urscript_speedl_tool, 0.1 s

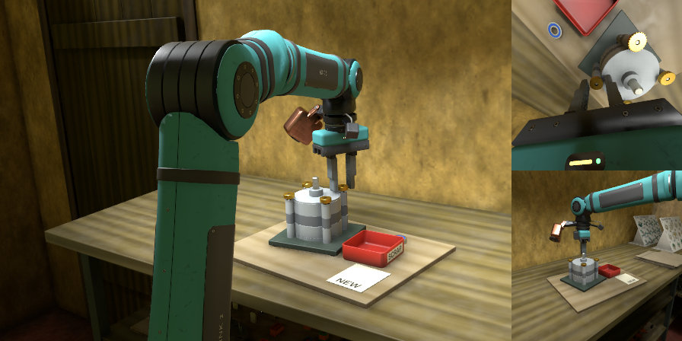R 158 383 1251, 0 100 0, -93 0 -37, 29. Camera 509, -2 26 96, 100 7 0

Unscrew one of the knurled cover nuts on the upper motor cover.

speedl(in_tool([0.000, 0.000, 0.000, 0.03, 0.02, 2.14]), a=5)
rq_move(187)
